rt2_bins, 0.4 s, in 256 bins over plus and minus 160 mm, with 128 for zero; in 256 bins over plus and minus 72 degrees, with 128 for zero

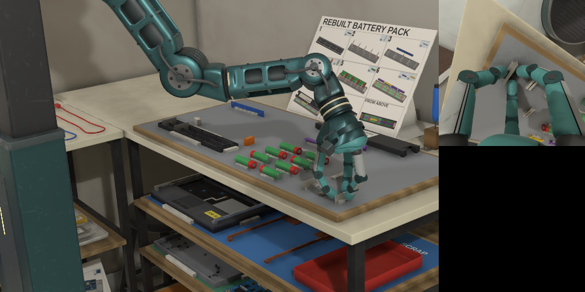R 391 -379 37, 0 0 -100, 1 100 0, 18, tips 0 -18 152, 15 9 152, -15 9 152. Base. Camera -549 -1343 594, 53 79 -32, 81 -58 -6

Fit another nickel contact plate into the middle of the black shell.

0 128 128 128 128 128 128 243 128 132 128 124 126 128 129 128 128 128 128 128
